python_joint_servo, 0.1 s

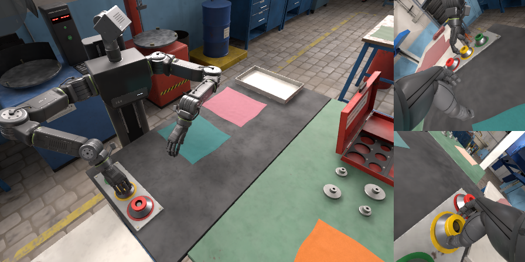R joints 110 58 -123 112 -112 42 -134, 533 -218 866, -2 0 -100, 94 34 -2, 48, tips 13 8 105, 18 68 105, 3 69 106, -11 61 102, -23 63 92. L joints 84 37 -79 97 94 -62 -13, 529 41 929, 1 0 -100, -33 95 0, 63, tips 13 -1 104, 18 -77 105, 4 -77 105, -11 -77 103, -22 -76 91. Torso joints 629. Base. Camera 1145 -218 1659, -62 37 -69, 55 84 -4
right.servo_j([1.920, 1.013, -2.148, 1.960, -1.961, 0.736, -2.346])
right.gripper.move(0.048)
right.move_thumb(0.013, 0.008, 0.105)
right.move_index(0.018, 0.068, 0.105)
right.move_middle(0.003, 0.069, 0.106)
right.move_ring(-0.011, 0.061, 0.102)
right.move_little(-0.023, 0.063, 0.092)
left.servo_j([1.468, 0.641, -1.375, 1.688, 1.638, -1.076, -0.232])
left.gripper.move(0.063)
left.move_thumb(0.013, -0.001, 0.104)
left.move_index(0.018, -0.077, 0.105)
left.move_middle(0.004, -0.077, 0.105)
left.move_ring(-0.011, -0.077, 0.103)
left.move_little(-0.022, -0.076, 0.091)
torso.move(0.629)
base.move(0.000, 0.000, 0.000)

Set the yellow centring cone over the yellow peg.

right.servo_j([1.920, 1.012, -2.149, 1.958, -1.958, 0.737, -2.349])
right.gripper.move(0.052)
right.move_thumb(0.013, 0.006, 0.105)
right.move_index(0.018, 0.071, 0.105)
right.move_middle(0.003, 0.071, 0.106)
right.move_ring(-0.011, 0.064, 0.102)
right.move_little(-0.023, 0.067, 0.092)
left.servo_j([1.446, 0.781, -1.343, 1.666, 1.762, -1.114, -0.449])
left.move_ring(-0.010, -0.078, 0.103)
left.move_little(-0.023, -0.079, 0.090)
